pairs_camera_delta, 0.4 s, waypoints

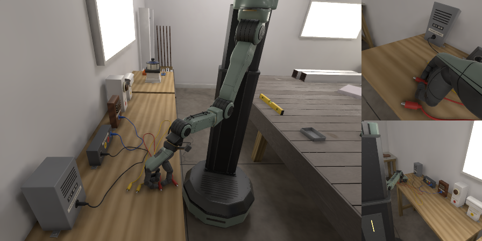R -90 278 787, 8 98 18, -94 13 -33, 3, tips 23 39 128, 24 69 131, 8 52 90, -13 48 80. Base. Camera 627, 4 -87 -49

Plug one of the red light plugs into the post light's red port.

position x=+0 y=+2 z=+1 rotation rx=-0.2 ry=+0.2 rz=-0.2 grip=-3 thumb thumb_x=+0 thumb_y=+5 thumb_z=-2 index index_x=+1 index_y=-5 index_z=-3 middle middle_x=+0 middle_y=+0 middle_z=-3 ring ring_x=+0 ring_y=+0 ring_z=-3 | base forward=+0 left=+0 turn_left=+0.0
